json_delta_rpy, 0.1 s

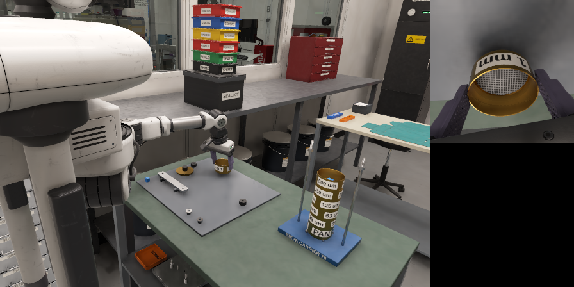R 881 219 895, 26 3 -97, -12 99 0, 76. Base. Camera 8 -515 1440, 69 62 -37, 68 -73 4

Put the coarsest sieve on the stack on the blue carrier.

{"arm": {"position": {"x": -2.0, "y": -4.4, "z": 14.2}, "grip": 0.62}}
